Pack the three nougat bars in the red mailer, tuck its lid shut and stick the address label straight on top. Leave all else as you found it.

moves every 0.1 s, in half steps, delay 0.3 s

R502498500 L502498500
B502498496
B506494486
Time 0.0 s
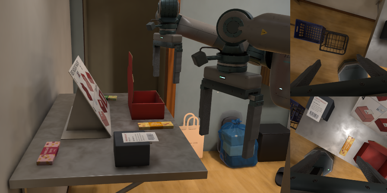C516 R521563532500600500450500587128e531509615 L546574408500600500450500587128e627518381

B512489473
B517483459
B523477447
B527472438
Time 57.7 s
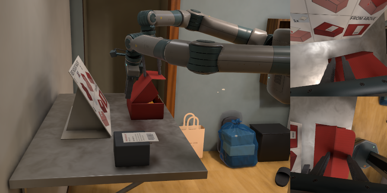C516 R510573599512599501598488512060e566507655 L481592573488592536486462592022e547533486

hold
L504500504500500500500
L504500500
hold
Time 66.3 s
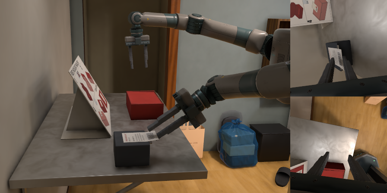C516 R493574655509600501598491515068e571512672 L506597476419557488557582508028e596532412

hold
L502498502
L502498504
Le492494506
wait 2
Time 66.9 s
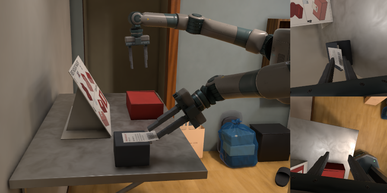C516 R493574655509600501598491515068e571512672 L507597476419557488557582509028e596532412

hold
hold
L502498502500500500496
hold
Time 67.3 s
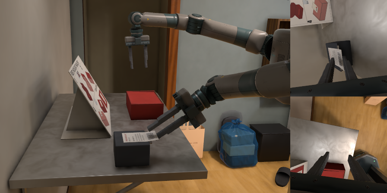C516 R493574655509600501598491515068e571512672 L506597477419557488557582509028e596531412

L502498502500500500496
L502498500500500500496
L502498500500500500496
L502498500500500500496
L502496500500500500496
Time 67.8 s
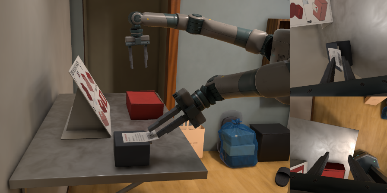C516 R493574655509600501598491515068e571512672 L506597477419557488557582509023e595531412

L502496500500500500496
L502496500500500500496
L502498502500500500497
L502498502500500502497
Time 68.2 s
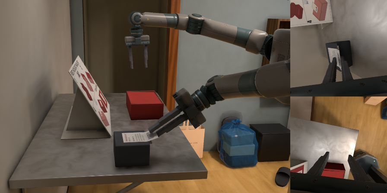C516 R493574655509600501598491515068e571512672 L506597477419558488557582509015e596531412

hold
L502498500500500500497
hold
L504488500
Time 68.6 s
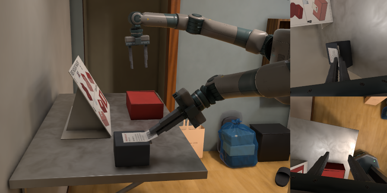C516 R493574655509600501598491515068e571512672 L506597477419558488557582509005e596531412

L502464500
L498436500
L496414500500500500500
L494404500e510458499
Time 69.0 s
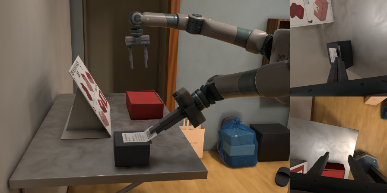C516 R493574655509600501598491515068e571512672 L506597477419557488556582509000e596531412

L492402500e508452502
L489408515
L491420546
L493444584
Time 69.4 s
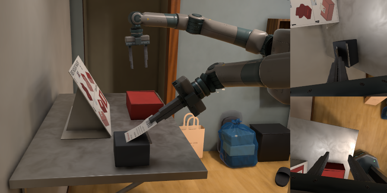C516 R493574655509600501598491515068e571512672 L505585477419558489557582509000e598526411

L495468616500500498500
L496488636e386456604
L498498646500500496500
L500500648
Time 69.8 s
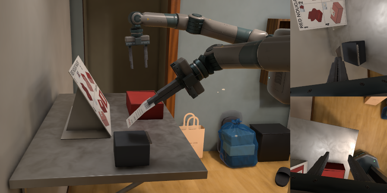C516 R493574655509600501598491515068e571512672 L504571482419558489557582509000e595518414

L500500648
R504498500 L500500646500500498500e404478639
L500502646e414480643
L500500646500500496500e426482644
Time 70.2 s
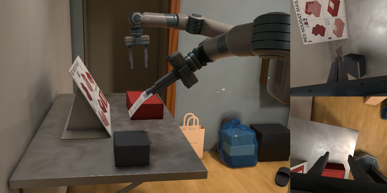C516 R493574655509600501598491515068e571512672 L503570505420559489558581509000e576511432

L500502646e434494646
L500502646e444498645
L500502648502500498500e452504645
L500502646502500498500e462504644
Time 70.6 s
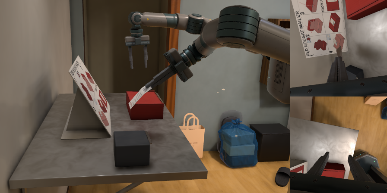C516 R493574655509600501598491515068e571512672 L502571530421560488559580509000e561507456

L500504646e470508643
L500504644500502498500e478512641
L500506644500502498500e486516641
L500506644502502498500e494518640
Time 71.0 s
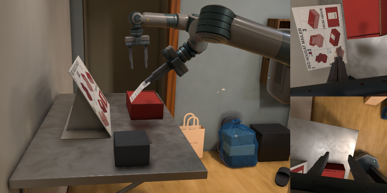C516 R493574656509600501598491515068e571512672 L502572554422562488561579509000e553507481

L500508644502500496500
L500510632
L500510612
L501508580
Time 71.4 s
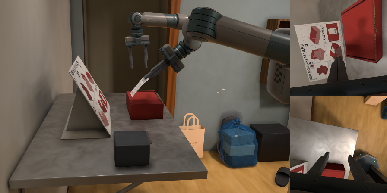C516 R493574656509600501598491515068e571512672 L501573579423563488562578509000e550508505

L502504542
hold
hold
hold
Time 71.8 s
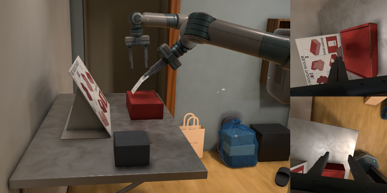C516 R493574656509600501598491515068e571512672 L501575599424564488564577510000e551512524

hold
hold
L502498498
hold
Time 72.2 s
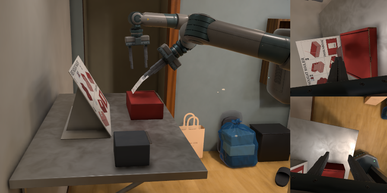C516 R493574656509600501598491515068e571512672 L501575601424564489563577510000e552513526

L502498496
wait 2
L502514496
L502532496
L508542496
L514540499
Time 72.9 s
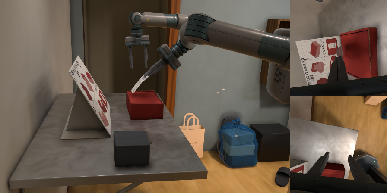C516 R493574656509600501598491515068e571512672 L501575601424564489563577510000e552513526

L522536501e498522508
L524532501e499516510
L524530501
L522532501
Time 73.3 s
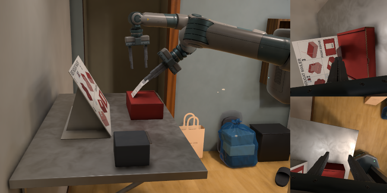C516 R493574656509600501598491515068e571512672 L502580601424564489563577510000e551517526

L522534501
L520534501
L516534501
L514532499
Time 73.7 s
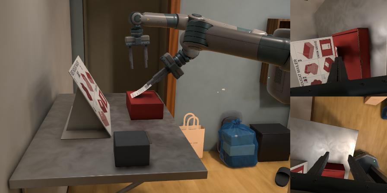C516 R493574656509600501598491515068e571512672 L505587602424564489563577510000e551519528

L510522499
L506510498
hold
hold
